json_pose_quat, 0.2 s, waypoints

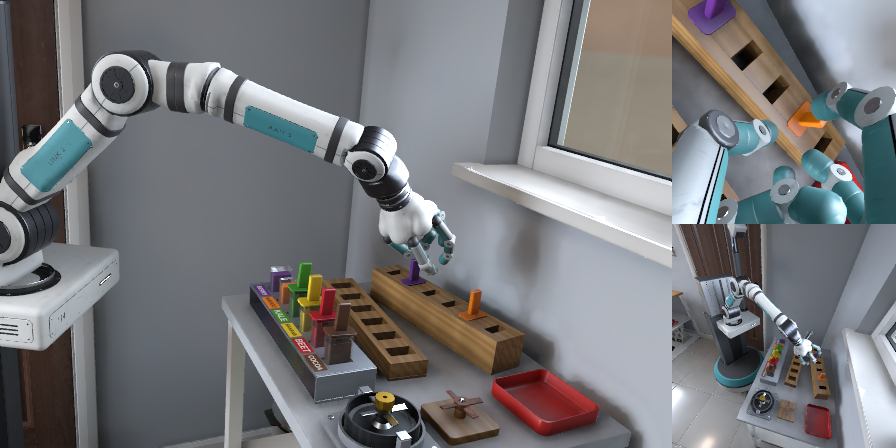R 811 49 175, 50 37 -79, 57 -82 -2, 27, tips 0 -21 147, 43 -14 147, 13 18 147, -13 18 147, 20 7 93. Base. Camera 690 -1032 559, -5 95 -30, 99 7 8
{"arm": {"position": [0.811, 0.049, 0.175], "rotation": [0.106, -0.902, -0.282, -0.309], "gripper": 0.027, "thumb": [0.000, -0.021, 0.147], "index": [0.043, -0.014, 0.147], "middle": [0.013, 0.018, 0.147], "ring": [-0.013, 0.018, 0.147], "little": [0.020, 0.007, 0.093]}, "base": [0.000, 0.000, 0.000]}

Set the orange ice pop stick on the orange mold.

{"arm": {"position": [0.861, 0.055, 0.167], "rotation": [0.105, -0.898, -0.291, -0.313], "index": [0.042, -0.014, 0.147], "little": [0.020, 0.006, 0.094]}}
